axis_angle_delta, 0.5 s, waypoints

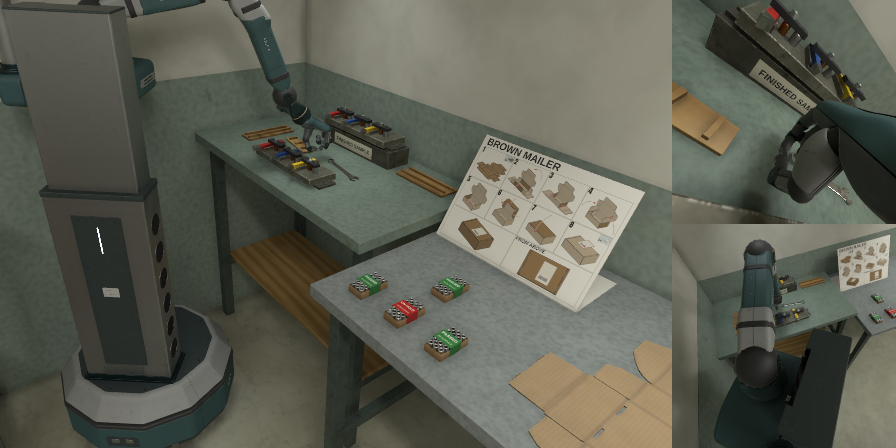R 299 -561 876, -1 -4 -100, 40 -92 3, 2, tips 18 34 106, 19 58 108, 7 45 63. Base. Camera -1338 -636 1536, 87 0 -50, 3 -100 4

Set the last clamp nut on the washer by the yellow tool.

position: -5.0 0.4 4.7; rotation: 0.08 -0.12 -0.99 5.5; gripper: 0.0; thumb: 0.0 0.4 -0.2; index: 0.1 -0.4 -0.2; middle: 0.0 0.0 0.0
base: 0.0 0.0 0.0
